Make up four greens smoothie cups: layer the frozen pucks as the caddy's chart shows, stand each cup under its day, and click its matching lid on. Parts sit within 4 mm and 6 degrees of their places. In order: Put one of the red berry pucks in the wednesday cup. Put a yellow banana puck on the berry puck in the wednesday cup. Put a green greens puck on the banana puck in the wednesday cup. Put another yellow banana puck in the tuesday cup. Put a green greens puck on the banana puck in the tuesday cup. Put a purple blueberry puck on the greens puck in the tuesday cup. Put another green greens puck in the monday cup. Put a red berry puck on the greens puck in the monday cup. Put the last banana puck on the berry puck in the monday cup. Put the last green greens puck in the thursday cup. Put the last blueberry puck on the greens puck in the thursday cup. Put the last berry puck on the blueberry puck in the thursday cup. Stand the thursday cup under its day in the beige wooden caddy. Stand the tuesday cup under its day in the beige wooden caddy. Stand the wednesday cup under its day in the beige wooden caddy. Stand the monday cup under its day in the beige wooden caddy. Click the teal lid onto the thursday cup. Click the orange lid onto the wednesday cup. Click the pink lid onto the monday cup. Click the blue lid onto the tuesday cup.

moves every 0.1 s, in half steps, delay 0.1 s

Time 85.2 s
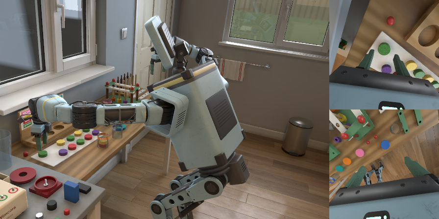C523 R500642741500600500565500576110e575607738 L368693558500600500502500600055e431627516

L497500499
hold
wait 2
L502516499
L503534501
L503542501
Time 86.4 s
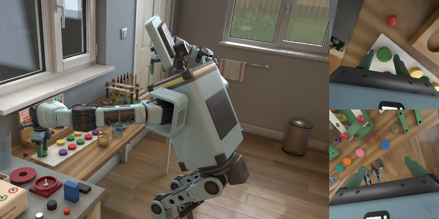C523 R500642741500600500565500576110e575607738 L368702558500600499502501600055e430631517

L500500500502500499482
hold
hold
hold
hold
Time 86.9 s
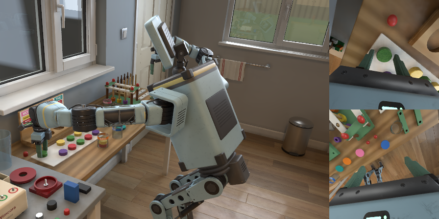C523 R500642741500600500565500576110e575607738 L368702558500600500502500600055e430631517

hold
hold
hold
L500484500
L505464502
L518446509
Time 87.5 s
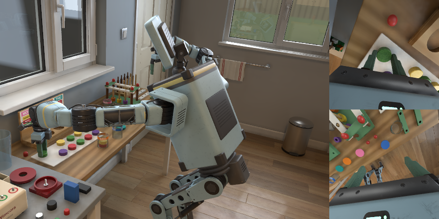C523 R500642741500600500565500576110e575607738 L368701558500600500502500600041e431630517

L534440518
L556450531
L576466541e512478474
L586476546
L586480546
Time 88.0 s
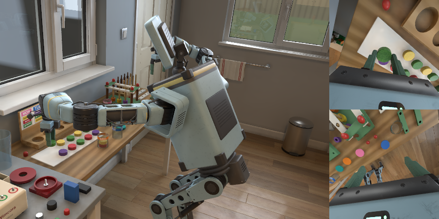C523 R500642741500600500565500576110e574607738 L382688566500600500502500600041e434624510

L587482548
L587484548500498500500
L589482547
L589482547
L587484548e495484515
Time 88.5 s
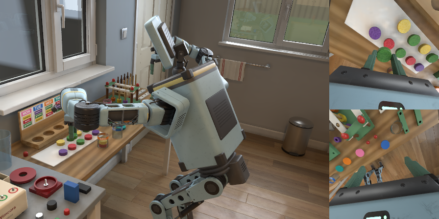C523 R500642741500600500565500576110e574607738 L405683578499600500501500600041e435623509

L587488548
L584492547
L579498542
L565502534
L552504526
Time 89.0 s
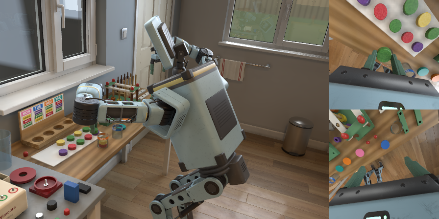C523 R500642741500600500565500576110e574607738 L427681590499600499501501600041e432620515

L534504518
L519502510
L508502506
L505500502502500499500
hold
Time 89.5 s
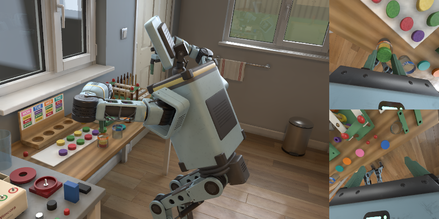C523 R500642741500600500565500576110e574607738 L434682594500600499501501600041e431620518

L500500500
hold
hold
hold
L500514500
L501526502e498504505
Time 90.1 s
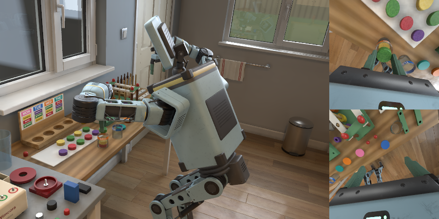C523 R500642741500600500565500576110e574607738 L434683594500600500501500600041e431621518

L503532501
L502528499
L502520499
L500510500500500500510
L500504500500500500506
